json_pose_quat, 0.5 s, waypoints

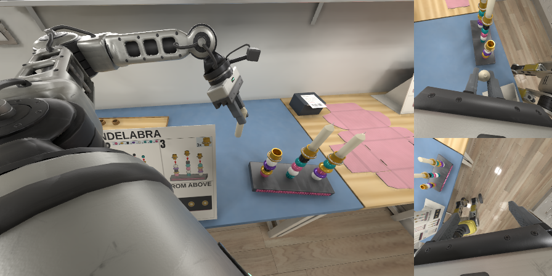R 346 -312 523, 0 0 -100, 0 -100 0, 110. L 401 210 247, 21 -53 -82, -93 -37 0, 20. Base. Head 44 48. Camera 97 55 516, 48 47 -74, 70 -72 0
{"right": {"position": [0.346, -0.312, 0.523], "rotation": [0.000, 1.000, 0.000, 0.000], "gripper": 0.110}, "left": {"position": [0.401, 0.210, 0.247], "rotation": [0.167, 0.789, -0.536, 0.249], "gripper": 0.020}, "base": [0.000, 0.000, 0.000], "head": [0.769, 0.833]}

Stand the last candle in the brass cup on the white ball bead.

{"left": {"position": [0.429, 0.127, 0.254], "rotation": [0.206, 0.690, -0.658, 0.220], "gripper": 0.010}, "head": [0.767, 0.832]}
